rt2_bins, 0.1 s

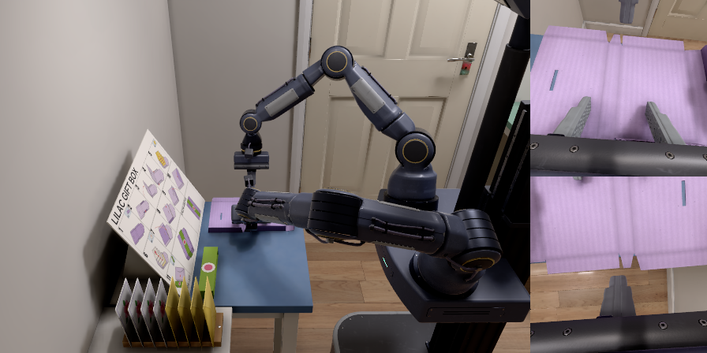R 543 -266 28, -1 26 -97, 100 1 0, 0. L 543 -116 17, 1 -65 -76, -100 -2 0, 70. Base. Camera 531 928 880, -2 -83 -56, -100 2 1

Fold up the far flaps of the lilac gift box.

0 128 128 127 128 128 128 255 128 128 128 128 128 128 92 128 128 128
